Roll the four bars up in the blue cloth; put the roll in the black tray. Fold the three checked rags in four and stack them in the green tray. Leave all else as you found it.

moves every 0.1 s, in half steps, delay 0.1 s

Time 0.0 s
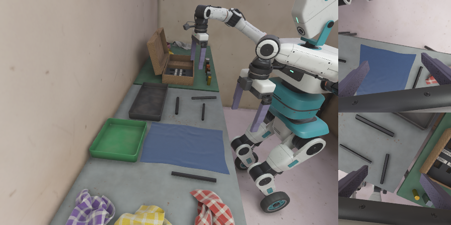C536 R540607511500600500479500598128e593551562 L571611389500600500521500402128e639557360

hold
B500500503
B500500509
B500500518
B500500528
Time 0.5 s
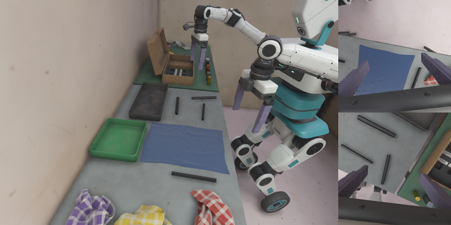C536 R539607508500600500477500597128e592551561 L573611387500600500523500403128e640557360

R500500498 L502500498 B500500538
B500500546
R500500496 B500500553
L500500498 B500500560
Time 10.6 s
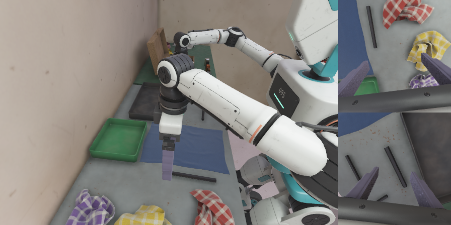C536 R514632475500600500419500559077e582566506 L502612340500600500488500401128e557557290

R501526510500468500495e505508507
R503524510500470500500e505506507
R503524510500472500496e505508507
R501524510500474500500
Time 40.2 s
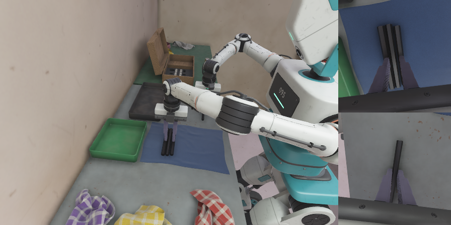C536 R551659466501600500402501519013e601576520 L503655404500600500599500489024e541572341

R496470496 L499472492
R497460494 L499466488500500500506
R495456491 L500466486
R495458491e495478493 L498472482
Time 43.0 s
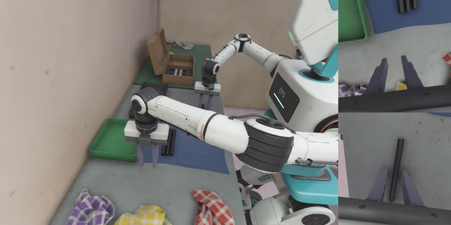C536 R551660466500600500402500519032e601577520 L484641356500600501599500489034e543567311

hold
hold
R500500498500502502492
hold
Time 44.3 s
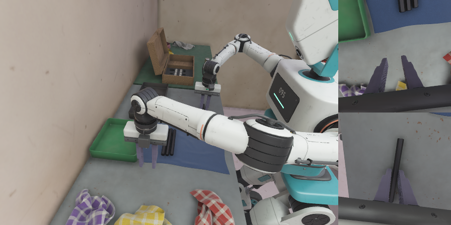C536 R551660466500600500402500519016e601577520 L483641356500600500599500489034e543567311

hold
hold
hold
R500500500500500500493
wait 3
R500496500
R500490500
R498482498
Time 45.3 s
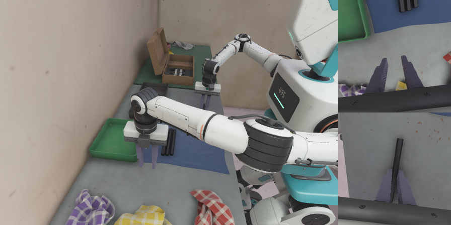C536 R551660466500600500402500519013e601577520 L483641356500600500599500489034e543567311

R496476496
R496470496
R496468496e498482496
R496470496 Le502492502
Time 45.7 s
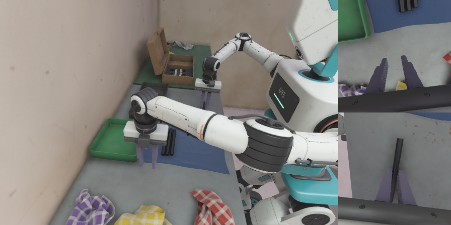C536 R551654465500600500402500519013e601575520 L483641356500600500599500489034e543567311

R495472493
R493478493
R493486491
R491494487
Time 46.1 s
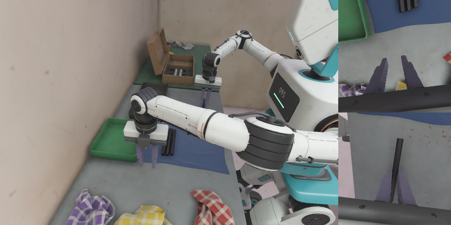C536 R549649464500600500402500519013e600572519 L483641356500600500599500489034e543566311

R486498480
R477500469
R470500460500498500500
R463500452
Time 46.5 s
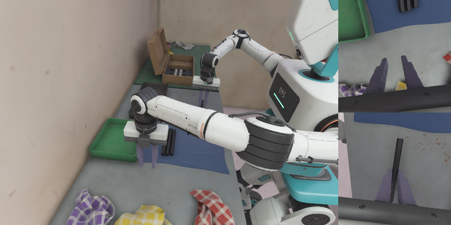C536 R546649458500600500402500519013e595571516 L483641356500600500599500489034e543566311

R458500443500496500500
R453498436e437486449
R449498432500498502500e438488443
R447500430500498502500e440494439
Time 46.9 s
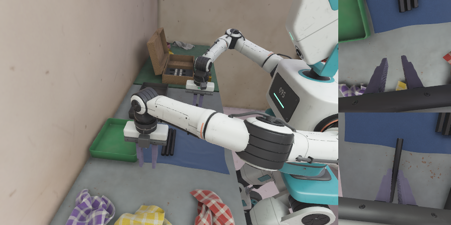C536 R536649446501600500401501517013e582568507 L483641356500600500599500489034e543566311

R446500428498496502500e441500433
R444500425498496502500e445500430
R444500427e450504428
R445500430500496502500e454504424
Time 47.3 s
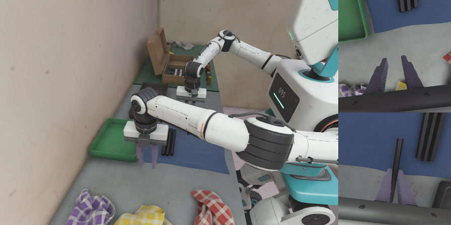C536 R524649430500600500401500514013e569568492 L483641356500600500599500489034e543566311

R449500432
R453500436500498502500
R456498443500498502500
R463500452
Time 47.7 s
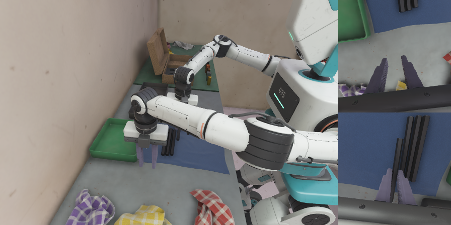C536 R515649417500600500401500513013e560570476 L483641356500600500599500489034e543566311

R468500458500498502500
R477500469
R484500478
R491502487
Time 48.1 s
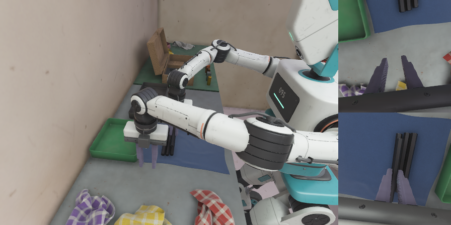C536 R507649407500600500401500511013e556572465 L483641356500600500599500489034e543566311

R497506494
R496510496
R496512498
R498514498
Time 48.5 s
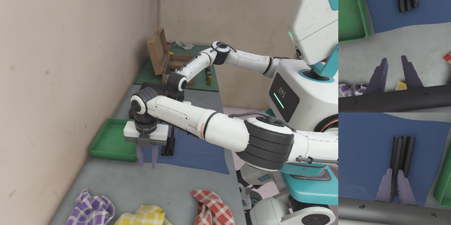C536 R506651405500600500401500511013e555573462 L483641356500600500599500489034e543566311

R500516496e499500494
R500514496
R498512498
R498510500
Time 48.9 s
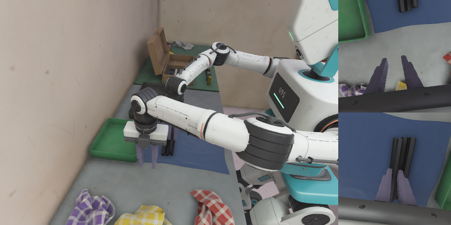C536 R506654405500600500401500511013e555574461 L483641356500600500599500489034e543566311

R498506500
R500502498
hold
hold
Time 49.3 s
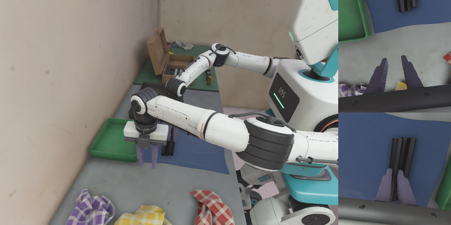C536 R506656405499600500401499511013e555575461 L483641356500600500599500489034e543566311

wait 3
R500498500500500500504
hold
R500500500500500500510
hold
hold
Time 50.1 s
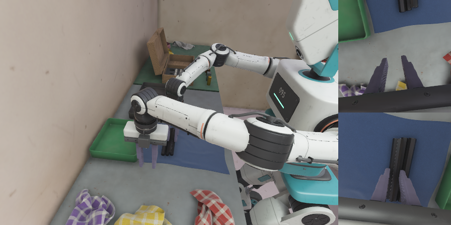C536 R506656405499600500401499511023e555575461 L483641356500600500599500489034e543566311

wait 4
R500500500500500500496
hold
hold
hold
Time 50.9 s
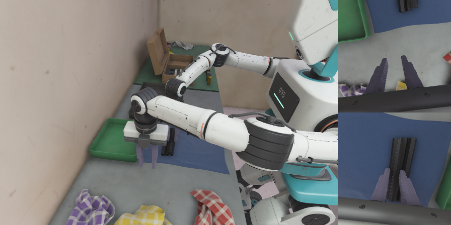C536 R506656405500600500401500511019e555575461 L483641356500600500599500489034e543566311

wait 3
R500490502 L500500502
R500478504 L500500504
R498468504 L499502510
R497462506 L498502514
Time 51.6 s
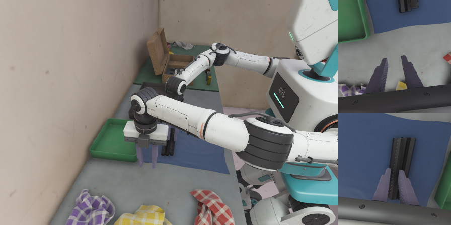C536 R506654405500600500401500511019e555574461 L483641357500600500599500489034e543566312

R497466508 L496502516
R497476508500500498503 L496502518
R494488513 L498504520
R490498519500500500504 L498506520
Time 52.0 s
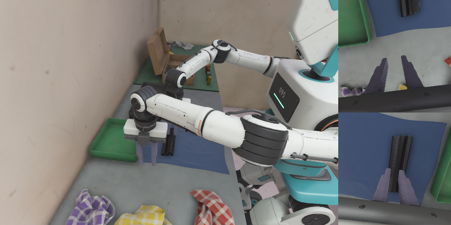C536 R505647406500600500401500511019e555572462 L483642360500600500599500489034e542567315

R483506526 L495508524
R478510534 L497510528
R472510539 L497514530
R469510543500500500504 L496516534
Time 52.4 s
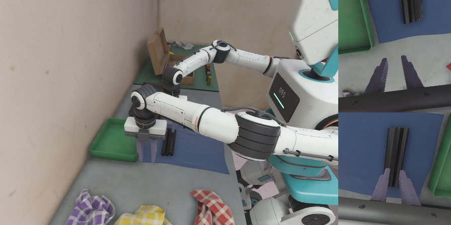C536 R503647411500600500401500511023e556573464 L482643364500600500599500489034e541568319

R467512547e501508508 L498518538
R466512549e500506504 L498520538
R467512545 L496520538
R469512541500500500505 L498522536
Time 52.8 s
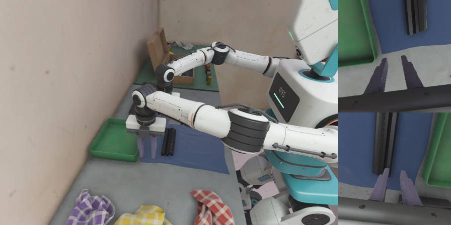C536 R496649421500600500401500511027e555575465 L482647372501600500599500489034e540571326

R472510537 L498518532
R476508532 L497514528
R483506522 L498512520
R488504515 L499508512
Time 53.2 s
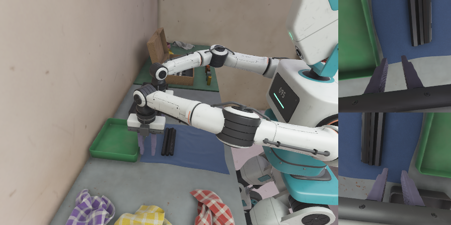C536 R489652430501600500401501511032e555578465 L481651380500600500599500489034e539575334

L499504506
R498500502500500502503
hold
hold
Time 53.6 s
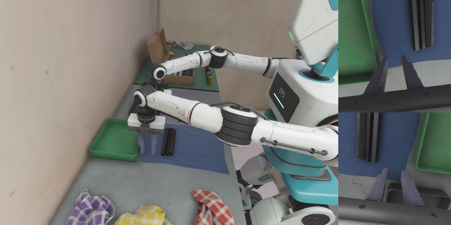C536 R487653432500600500401500511032e555579464 L481652382500600500599500489034e539576335

hold
hold
hold
R500506500 L500506500
R500512500 L500512498
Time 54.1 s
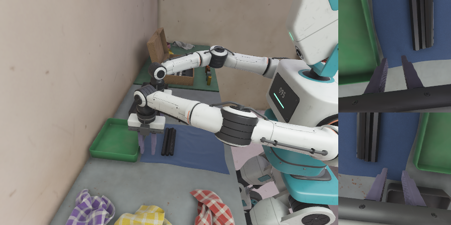C536 R487653432500600500401500511035e555579465 L481652382500600500599500489034e539576335

R500520500 L500520498
R500526500 L500526500
R500526500 L500526500
R500522500 L500520500
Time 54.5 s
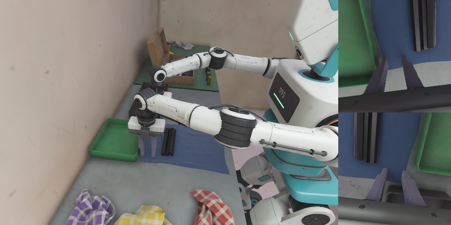C536 R487656432500600500401500511035e555581465 L481656381500600500599500489034e539578335

R500514500 L500514500
R500508500 L500510500
R500506500 L500506500
R500506500500500500497 L500506500
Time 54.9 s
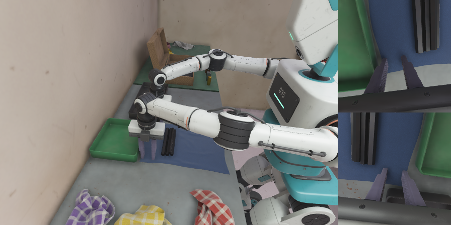C536 R487660432500600500401500511035e555583465 L481660381500600500599500489033e539579335

hold
hold
R500506500500500498508
hold
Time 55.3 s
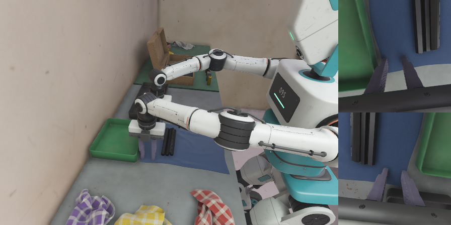C536 R487660432499600500401499511033e555583465 L481660381500600500599500489034e539580335

hold
hold
R500504500500500500495 L500504500500500500494
hold
R502504500500500500494 L502504500500500500494
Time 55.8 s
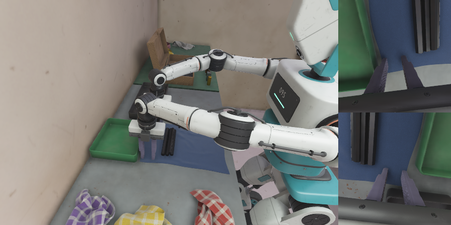C536 R487660432500600500401500511033e554583464 L481660381500600500599500489034e539579335

hold
hold
hold
R500504500500498498495 L500504500500500498495
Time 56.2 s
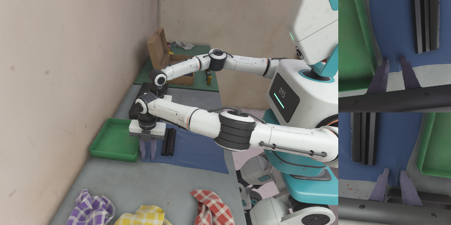C536 R487660432499600500401499511027e555583465 L481660381499600500599501489028e539579335

R502504500 L502504500
R504504500500500500495 L504504500500500500490
R506504499 L506504499
R508504499500500500494 L506504499500500500492
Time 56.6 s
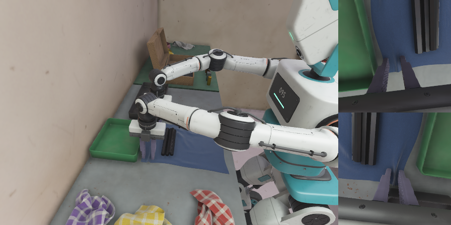C536 R488660432500600500401500511018e555583465 L482660382500600500599500489019e539579334

R508504499 L508504499
R508504499500500498494 L508504499498500498494
R508504499500500498494 L510504499498500498494
R508504499500500498495e504492504 L508504499
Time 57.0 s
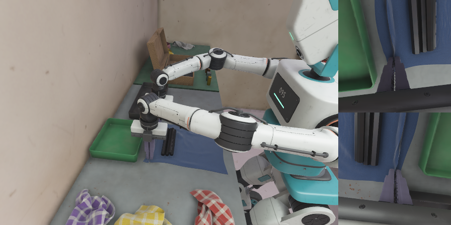C536 R489660432499600500401499511003e555582467 L483660381500600500599500489003e539578333

R508504501 L506504499
L504504498
R504504500
L502504498
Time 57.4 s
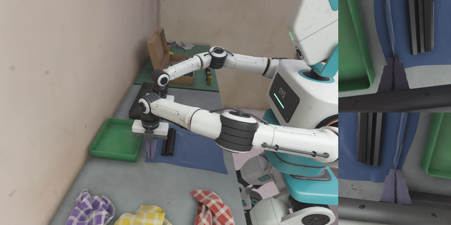C536 R490660432500600500401500511002e555581468 L484660381500600500599500489003e539578332

R502504500500500500500
hold
hold
hold
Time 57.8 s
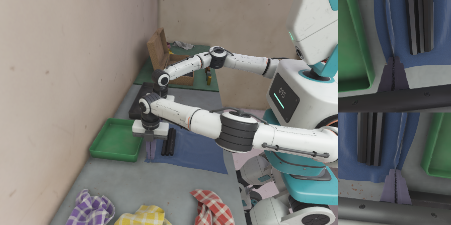C536 R490660431499600500401499511002e555581468 L484660381500600500599500489003e539578332

hold
R504500500500500500500 L504498498500500500500
R504494500500500502500 L506494499500500502500
R504486500501500506500 L506484499501500506500
R506478499501500508500 L508478499501500508500
R508476499501500508500 L510476497501500510500
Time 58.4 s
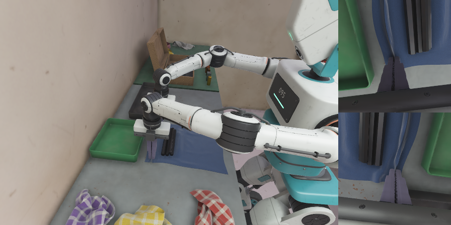C536 R491659432498600500401498511002e556579470 L485659381498600500599502489003e539575329

R510478499501500510500 L512478499501500510500
R510478499501500510500 L512478497501500510500e509466475
R514480500501500512500 L516480498501500510500e511466475
R518482498500500514500 L518482498503500512500
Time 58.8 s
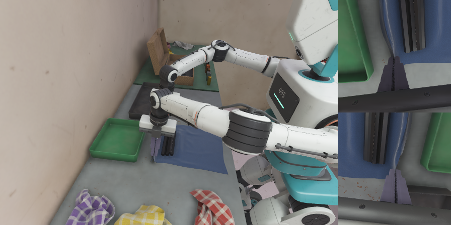C536 R493653431490599501401490511002e559575476 L488653381490599501599511489003e541569323

R523484496500500514500 L521484496502500516500
R522486498502500514500 L520486498502500516500
R522492498502500516500 L522492498502500516500
R522498498502500518500e518478522 L523498496502500516500
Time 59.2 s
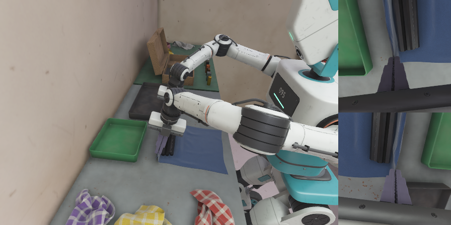C536 R498650431478598502403478511002e563570483 L492650380478598502597522490002e543562317

R523502496502500518500 L525502497502500518500
R525504497502500518500 L525504497502500520500
R527506497504500521500 L525504497502500520500
R524506499504500521500 L525506497502500520500
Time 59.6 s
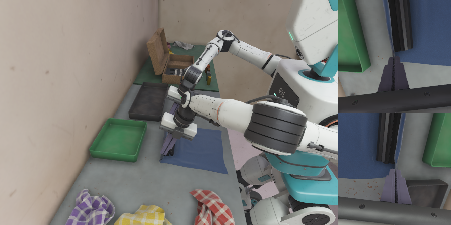C536 R503650430465593504407465511002e566566488 L497650380464593504593536490002e546557313

R520506498502498518500 L522506498502500518500
R516504498500500514500 L516504500501500512500e504490502
R512502497501500508500 L510502499501500508500e504490504
R506500499500500504500
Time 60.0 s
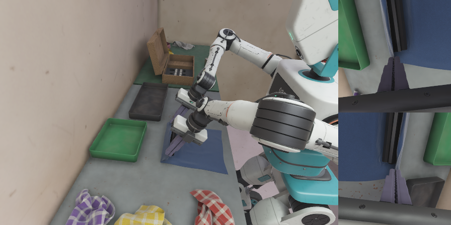C536 R507651430452588505413452510002e568566491 L502651379452588505587548490002e548554312

hold
L502500500500500500500
L502500500
hold
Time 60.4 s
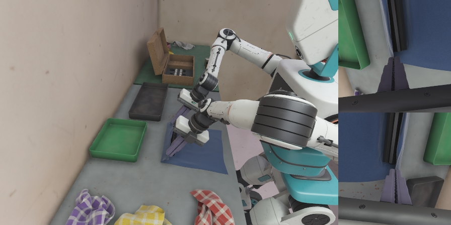C536 R508651430450587505414450510002e569566491 L502651379451587506586550491002e548554312

hold
R502504500 L502504498
R506506499 L506508499
R508510499 L508510499
R506510499502500500510 L506510499500500500506
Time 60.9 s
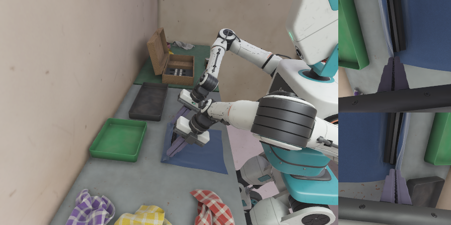C536 R508652430450587505414450510002e569566491 L503652379451587506586550491003e548554312

R504508500502500500506 L504508498
R502504500500500500511 L502504500500500500511
R500504500 L502502500
R500504500500500500518 L500502500500500500507
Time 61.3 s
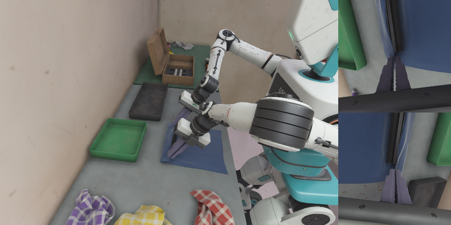C536 R509653429450587506414450510002e568567491 L504653379451587506586550491013e547555312

hold
R500502500 L500502500
R504502498 L504504500
R508504499 L508504499
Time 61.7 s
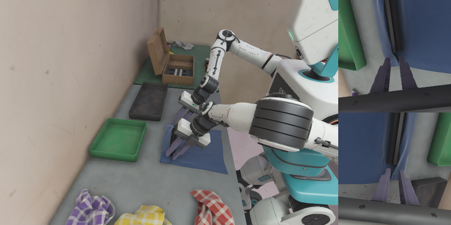C536 R509654429450587506414450510020e568567491 L504654379451587506586550491020e547555312

R516504498 L514504498
R522504498 L521502496
R526504499 L527502497
R528504497 L530504497
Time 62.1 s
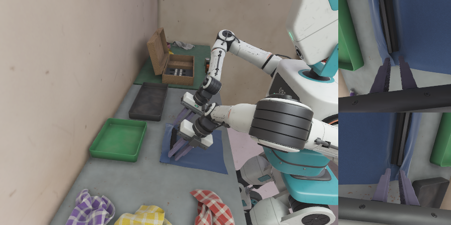C536 R513655429450587505414450510020e568567491 L507655378451587506586550491020e547555312

R532504498e504494502 L532504498
R533502496e502494500 L532502498
R528500497e502496502 L528500497
R527500497500500500503e502496502 L527500497498500500503
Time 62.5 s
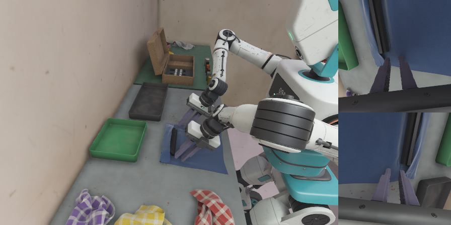C536 R519656428450587506414450510020e569567492 L514655378450587506586550491020e548555312

R527496497498500496500 L527498497498500496500
R527490497499500490507 L527490497499500490507
R525482497500500484500 L525482497498500484500
R525478497498500478503 L525478497496500479505e513480489
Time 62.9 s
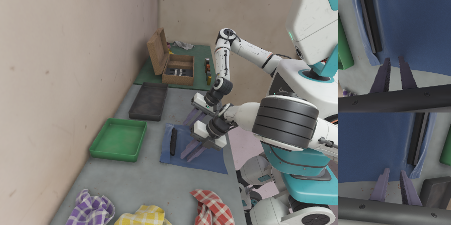C536 R525654428453588505412453510027e570565492 L520654377453588505588547490025e548553311

R522476498497500475500 L523476496497500475500e513482487
R520476498496500477504 L520476498499500476504e511488487
R514480498498500482500 L516480500498500482500
R510486499500500486500 L510488499499500488500
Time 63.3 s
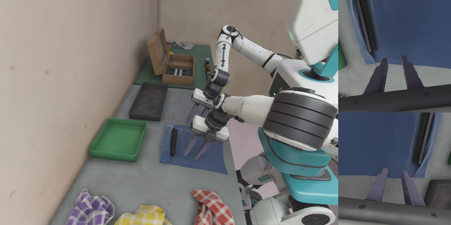C536 R530649427468595503406468511034e572562494 L525649377469595503594532490034e551550308

R506494499 L504494500
L502498500500500498500
hold
hold
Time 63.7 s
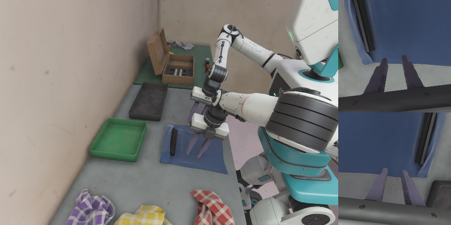C536 R532648427474597503404474511034e572561493 L526647377474597503596526489034e552550307

R494502501498500498504 L494502499498500498504
R488502503499500494508 L486504498499500494508
R481504506499500490500 L478504500499500490500
R473504509500500486505 L470504501500500486513
